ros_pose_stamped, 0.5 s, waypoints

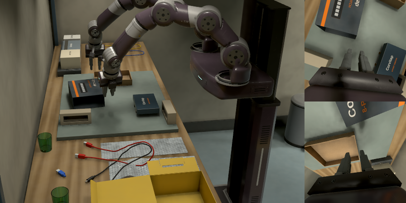R 571 -389 119, 2 -28 -96, 100 -2 3, 30. L 528 -56 121, 8 -45 -89, -98 -19 1, 24. Base. Camera 607 1497 824, -16 -89 -43, -99 17 1
right_pose: {position: {x: 0.5710, y: -0.3893, z: 0.1189}, orientation: {x: 0.709, y: 0.691, z: -0.091, w: 0.111}}
right_gripper: {position: 0.0299}
left_pose: {position: {x: 0.5276, y: -0.0557, z: 0.1206}, orientation: {x: 0.749, y: -0.618, z: 0.180, w: 0.155}}
left_gripper: {position: 0.0237}
base: {forward: 0.0000, left: 0.0000, turn_left: 0.000}

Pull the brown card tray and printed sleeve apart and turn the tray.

right_pose: {position: {x: 0.5842, y: -0.4121, z: 0.0887}, orientation: {x: 0.701, y: 0.691, z: -0.121, w: 0.127}}
left_pose: {position: {x: 0.5434, y: -0.1028, z: 0.0833}, orientation: {x: 0.726, y: -0.638, z: 0.195, w: 0.168}}
base: {forward: 0.0001, left: 0.0002, turn_left: 0.000}
